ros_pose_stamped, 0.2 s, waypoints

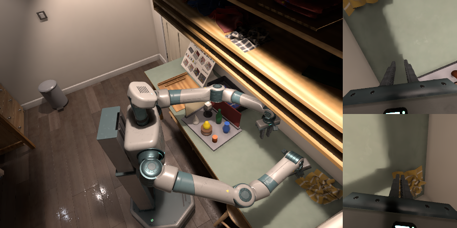R 893 -210 72, 43 4 -90, 90 9 43, 6. L 770 45 143, 9 1 -100, -98 -16 -9, 31. Base. Camera 240 -702 1318, -3 66 -75, 99 -8 -11
right_pose: {position: {x: 0.8929, y: -0.2099, z: 0.0717}, orientation: {x: 0.656, y: 0.721, z: 0.163, w: 0.150}}
right_gripper: {position: 0.0056}
left_pose: {position: {x: 0.7699, y: 0.0453, z: 0.1430}, orientation: {x: -0.760, y: 0.648, z: -0.029, w: 0.032}}
left_gripper: {position: 0.0305}
base: {forward: 0.0000, left: 0.0000, turn_left: 0.000}

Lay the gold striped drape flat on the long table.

right_pose: {position: {x: 0.9158, y: -0.2238, z: 0.0277}, orientation: {x: 0.654, y: 0.703, z: 0.206, w: 0.192}}
right_gripper: {position: 0.0078}
left_pose: {position: {x: 0.7700, y: 0.0451, z: 0.1429}, orientation: {x: -0.760, y: 0.648, z: -0.029, w: 0.032}}
base: {forward: 0.0000, left: 0.0001, turn_left: -0.001}
